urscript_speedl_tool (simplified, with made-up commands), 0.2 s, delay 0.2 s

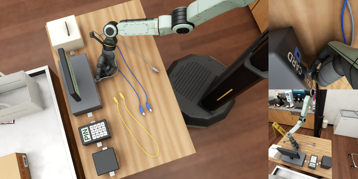R -187 1376 425, -46 12 -88, 32 95 -4, 0, tips 10 50 145, 22 71 151, 9 54 78, -14 51 69. Base. Camera 1423, 0 97 25, 100 0 0

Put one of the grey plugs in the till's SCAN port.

speedl(in_tool([-0.006, 0.002, -0.004, 0.00, 0.00, 0.00]), a=5)
rq_move(218)
set_thumb([0.008, -0.014, 0.000])
set_index([-0.002, 0.010, -0.001])
set_middle([0.002, 0.000, 0.011])
set_ring([0.000, 0.000, 0.000])
set_base([0.000, 0.000, 0.00])
